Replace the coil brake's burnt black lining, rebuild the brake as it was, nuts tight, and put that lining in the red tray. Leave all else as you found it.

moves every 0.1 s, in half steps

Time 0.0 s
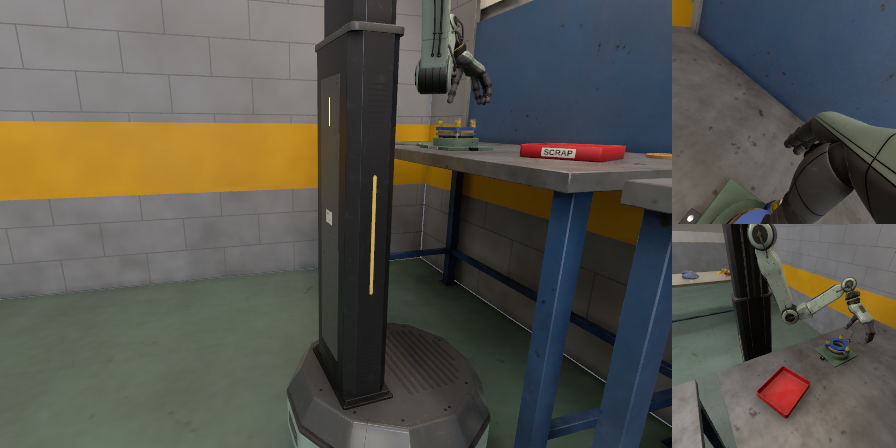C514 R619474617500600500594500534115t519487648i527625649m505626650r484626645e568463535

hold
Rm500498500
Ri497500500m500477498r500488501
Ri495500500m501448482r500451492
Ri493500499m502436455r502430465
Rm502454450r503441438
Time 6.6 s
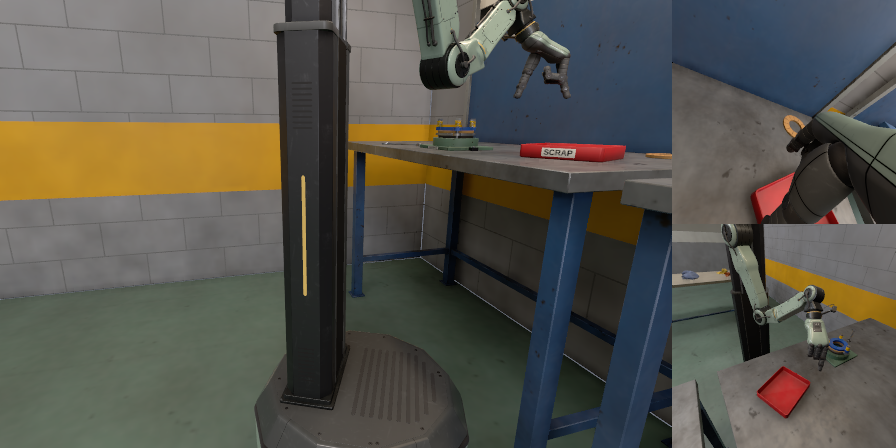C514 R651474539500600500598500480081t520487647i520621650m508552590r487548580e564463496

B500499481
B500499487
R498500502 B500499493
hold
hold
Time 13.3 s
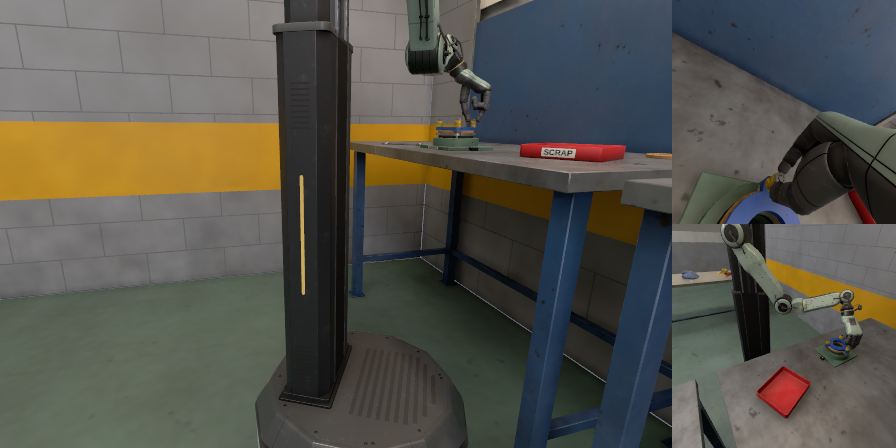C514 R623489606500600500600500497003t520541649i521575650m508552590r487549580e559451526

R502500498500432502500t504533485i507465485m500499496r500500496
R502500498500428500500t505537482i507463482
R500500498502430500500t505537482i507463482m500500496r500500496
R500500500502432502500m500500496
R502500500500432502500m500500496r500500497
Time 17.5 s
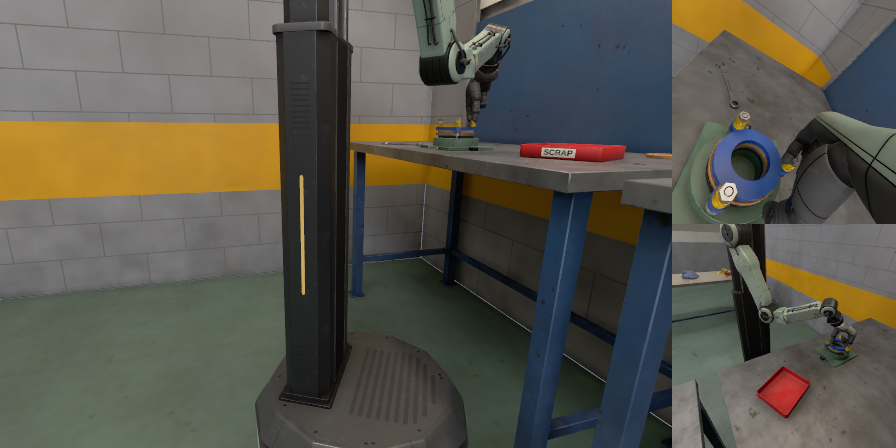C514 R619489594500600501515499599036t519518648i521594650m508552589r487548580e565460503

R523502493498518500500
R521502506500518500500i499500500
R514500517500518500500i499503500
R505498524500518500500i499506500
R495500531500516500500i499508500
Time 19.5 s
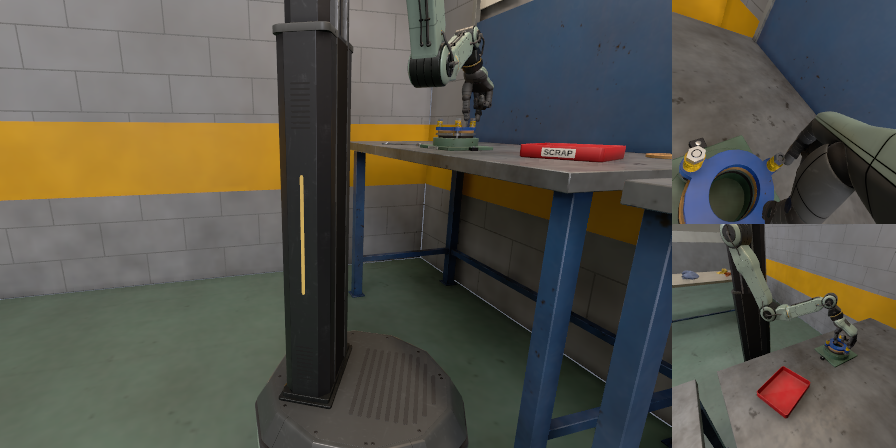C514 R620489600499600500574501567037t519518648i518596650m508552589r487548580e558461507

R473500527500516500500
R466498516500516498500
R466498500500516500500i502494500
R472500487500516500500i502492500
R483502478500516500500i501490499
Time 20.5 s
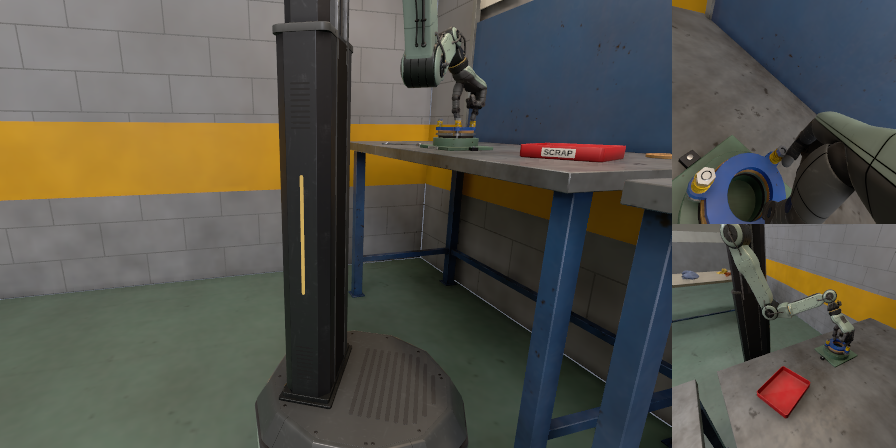C514 R615489599500600500592500540034t519518648i519589649m508552589r487548580e554461510

R526500499i500507501
R524500495
hold
R502500500i500499500
hold
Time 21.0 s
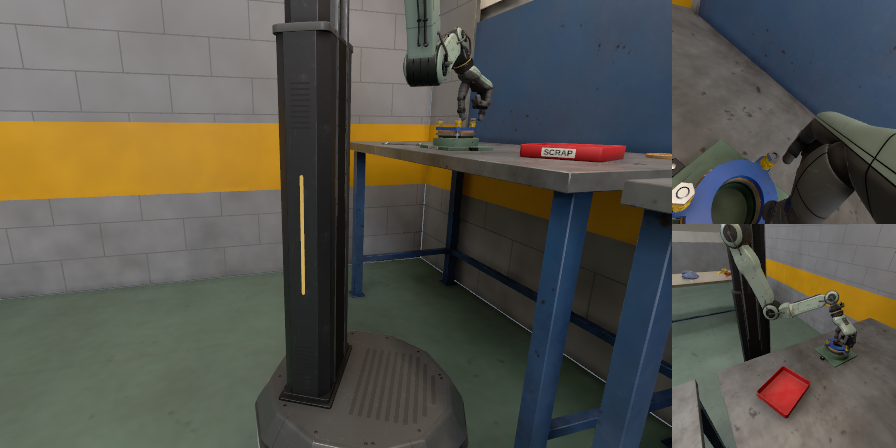C514 R619489598500600501593500537037t519518648i519596650m508552589r487548580e556460510

hold
R492500521
R486502538
R482500536
R477500525
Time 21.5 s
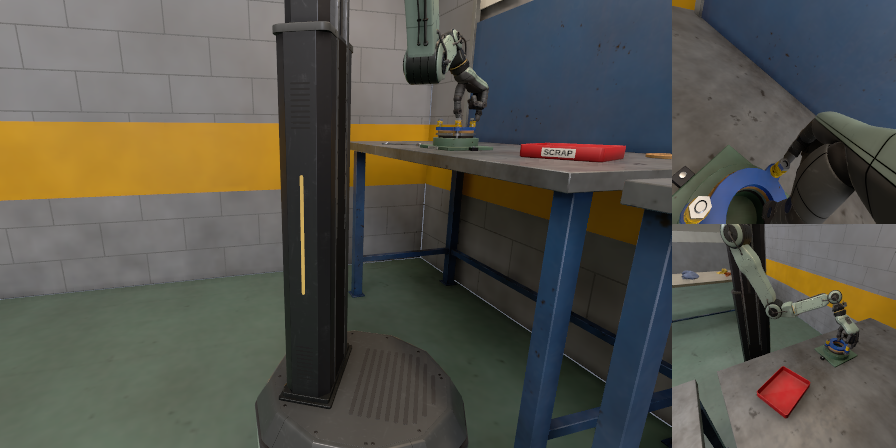C514 R617489604500600500593500537039t519518648i518599650m508552589r487548580e556458514

R473500509i502495500
R472500497i501493500
R476500485i501492499
R483500474i500492499
R497500470
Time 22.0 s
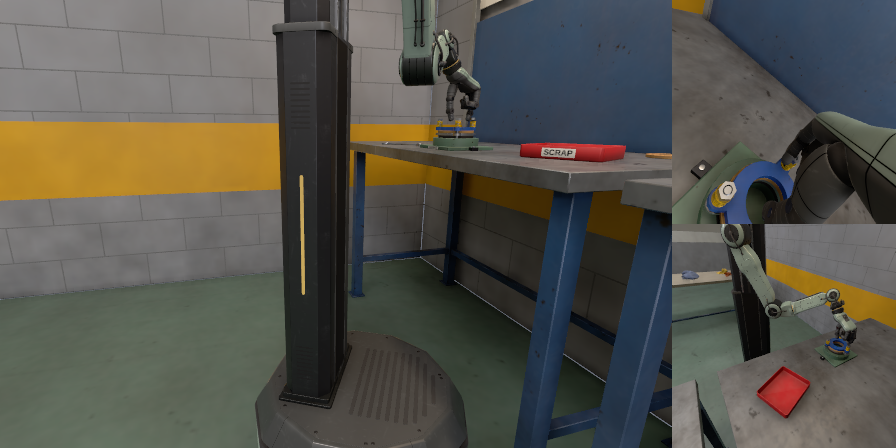C514 R611489604500600501593499538036t519518648i521592649m508552589r487548580e553460512

R509500473i499499500
R518500480498500502500i499502501
R523500489i499504501
R527500503i499506501
R524500515i499507500
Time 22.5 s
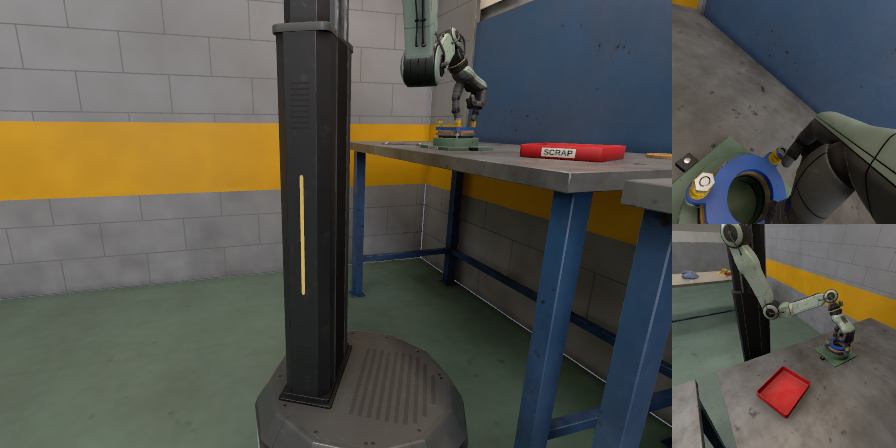C514 R615489599499600500593501537033t519518648i519588650m508552589r487548580e555460511

R517500524i500509500
R506500532i500510500
R492500533i501505500
R481500524i502500500
R473498509i501497500
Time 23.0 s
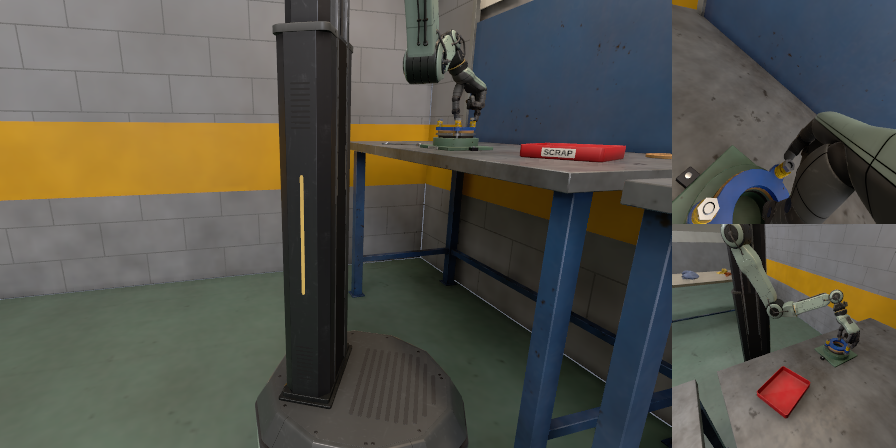C514 R616489606499600500593501537040t519518648i519601650m508552589r487548580e556458515

R473496497i501495500
R478498484i500493500
R485500478i500491500
R495502470i499492500
R509500469i498496500
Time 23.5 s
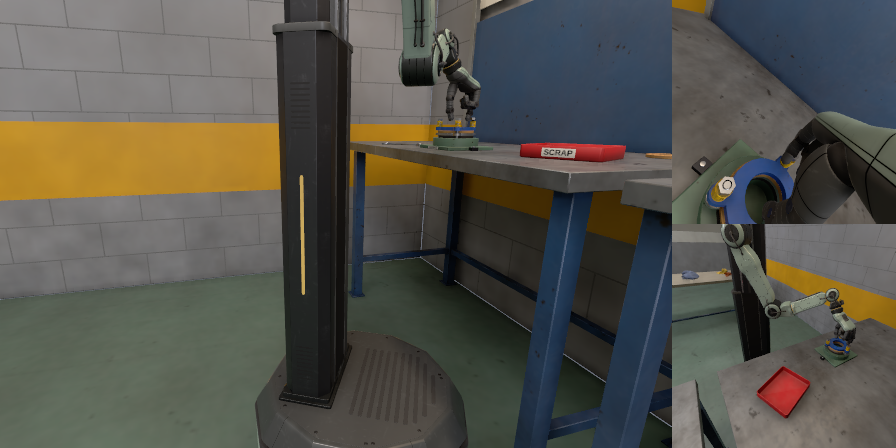C514 R611489602500600500592500538036t519518648i521592650m508552589r487548580e553460512

R520500478i498500500
R525500489
R527500503i499504500
R524500515i499506500
R515500522i500506500
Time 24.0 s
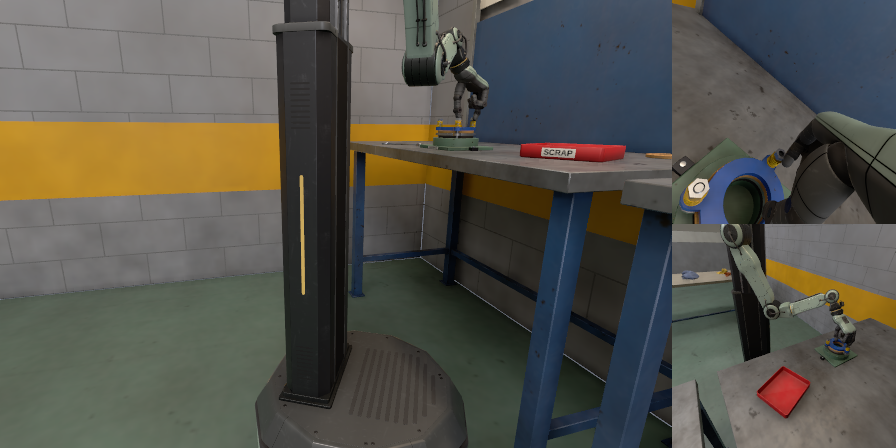C514 R617489600499600500593501537034t519518648i519590650m508552589r487548580e555459512

R503500530i500507501
R489498531
R479500525
R473498511i502496500
R472498501i502494500
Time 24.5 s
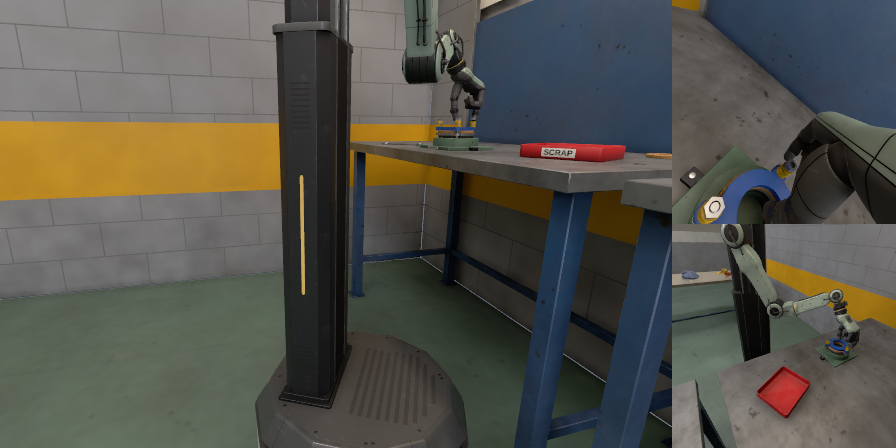C514 R615489606500600500593500537040t519518648i519602650m508552589r487548580e555458515

R476500503i501491499
R489500505i500490499
R526500499
R559500489i499500500
R549500488i499504501
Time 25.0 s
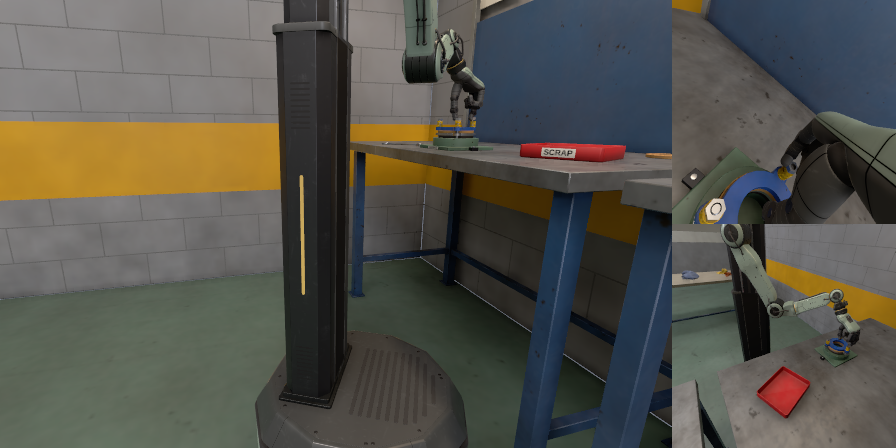C514 R617488606500600500592500538035t519518648i521590649m508552589r487548580e557457516

Ri497505501
Ri499502500
hold
hold
hold
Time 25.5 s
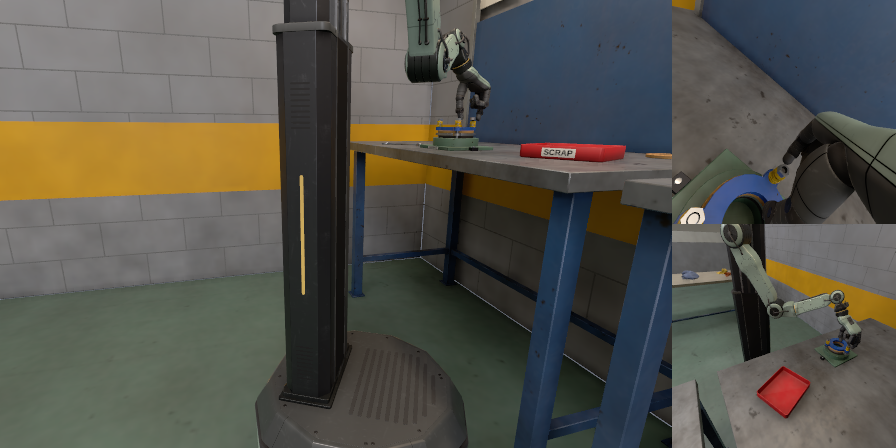C514 R620488605500600500593500537037t519518648i519595650m508552589r487548580e558457516

hold
R500500500
R500500500
hold
hold
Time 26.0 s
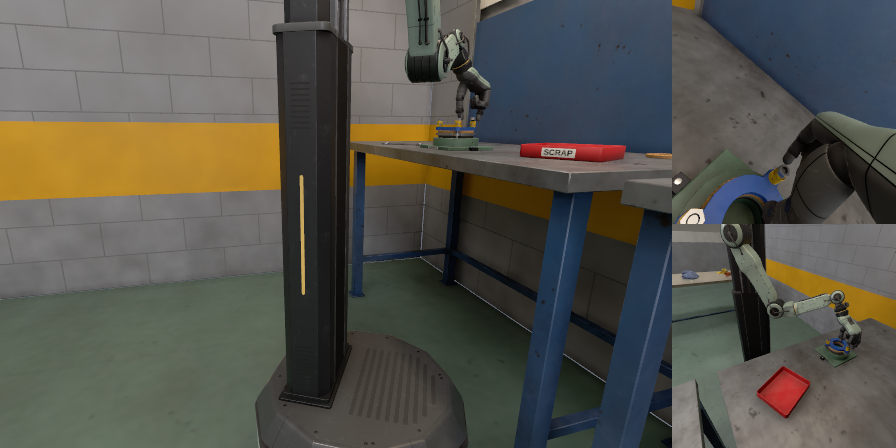C514 R620489605500600500593500537037t519518648i519595650m508552589r487548580e558457516

R491500495
R481500492
R476500501
R477498513i501498500
R475500511i501494500
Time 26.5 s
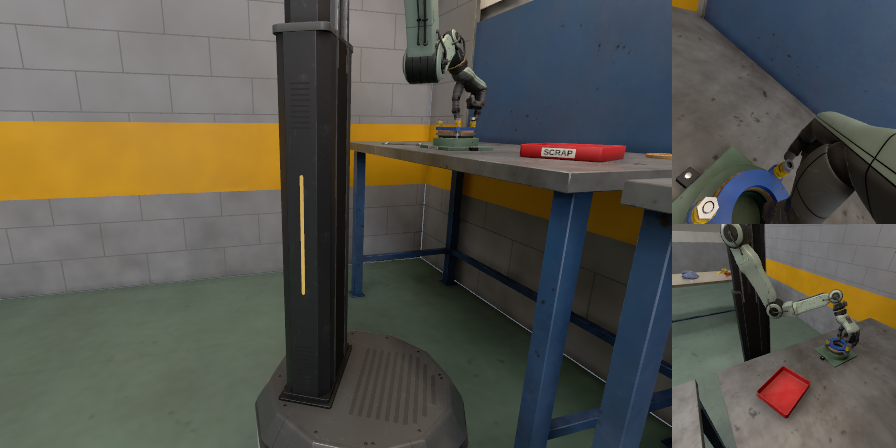C514 R616489605500600500593500537040t519518648i518601650m508552589r487548580e556458515

R472500501i502492500
R476498487i501490500
R485498474i500491500
R497500470i499495500
R509500473i499499500
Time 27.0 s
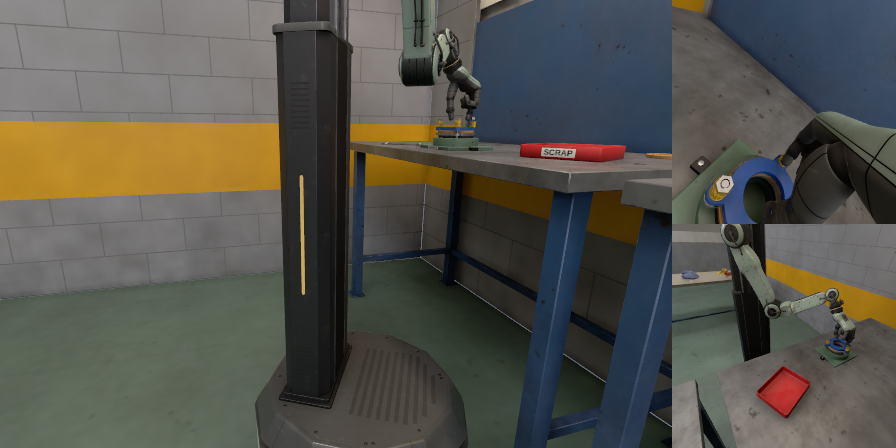C514 R611488602500600500593500538035t519518648i520590650m508552589r487548580e553460512

R518500484i499502500
R523502491i500504500
R526500501i499507500
R527500511i499510500
R525502509i500511501
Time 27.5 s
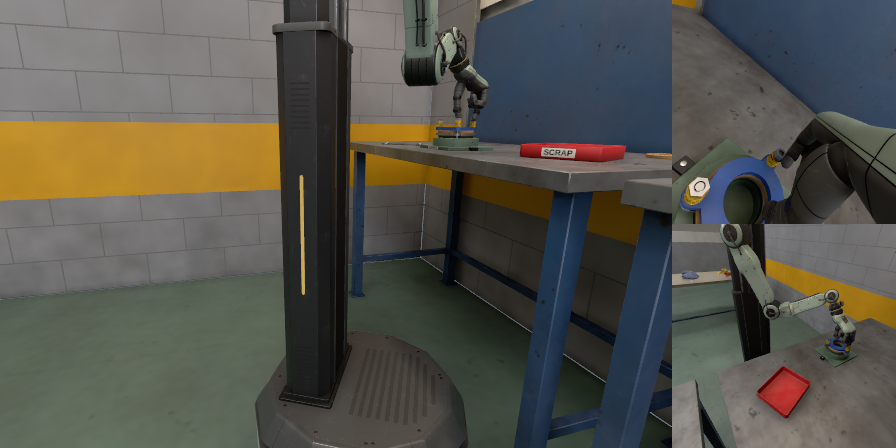C514 R617488600500600500593500537033t519518648i519588649m508552589r487548580e555459512

R522502501i500511501
R514500496i500503500
Ri500498500
Ri500497500
Ri500497500
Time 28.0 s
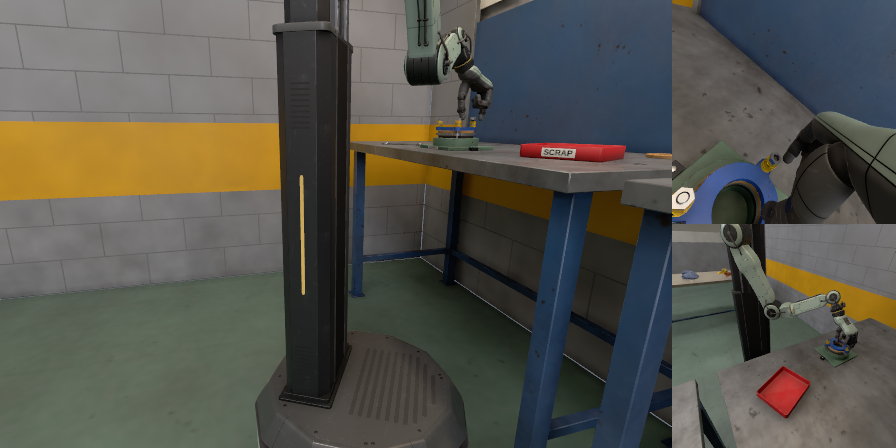C514 R620488599499600500593501537038t519518648i519597650m508552589r487548580e557459512

R500500502t500501501
R500490502t500505501i500496500
R500476500t500508500i500493500
R498466500500496498500t500510500i500490500
R490466503500492500500t500511500i501489500
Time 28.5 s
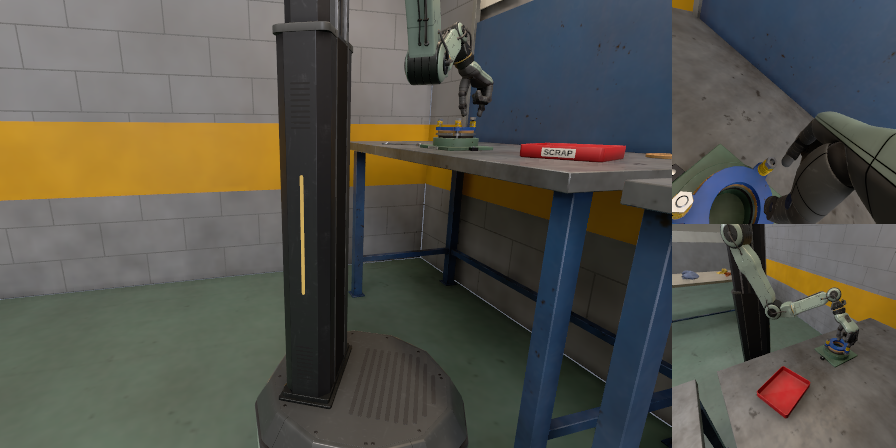C514 R620484600500600500592500539026t519525649i519589650m508552589r487548580e557459513

R472474515500488500500t500502499i500496499
R453484527500482500500t501514496i502484496m500500498r500501498
R436494535500478500500t500501500i500497500m499500500r500501500
R426502541500478500500t500500501r500500501
R428508538500480500500t500500501i500500501m500500501r500500501
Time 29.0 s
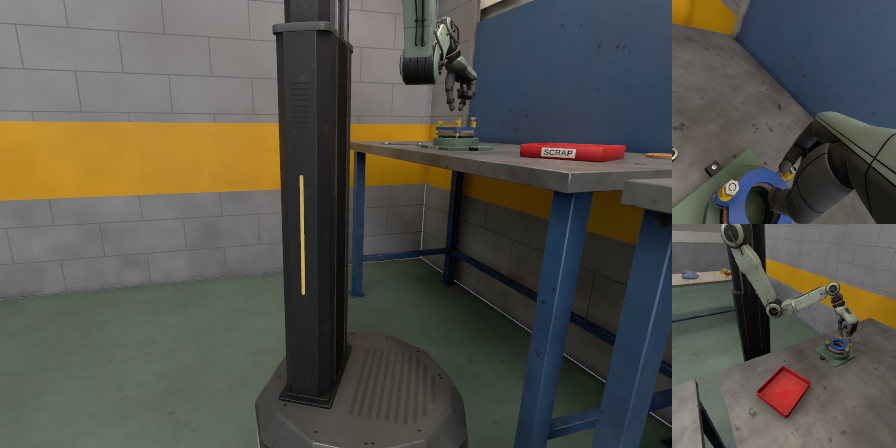C514 R606480608500600500584500554013t520533648i520578650m508552589r487549579e553458515

R437512533500482502500t502520494i503481494m500500497r500500497
R458522523500484502500t500502500i500499500m500500501r499500500
R479530512500486500500t499494502i499507502m500500501r500500501
R492528503
R498520500
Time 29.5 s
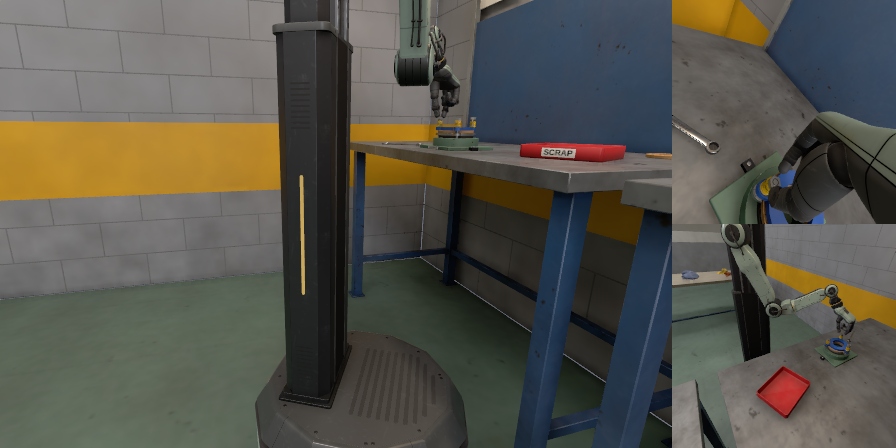C514 R596486613500600499576500564012t519534649i521578650m508552589r487549580e550459514

R500518500t500499500
R500518500
R502510498
R502502498
hold
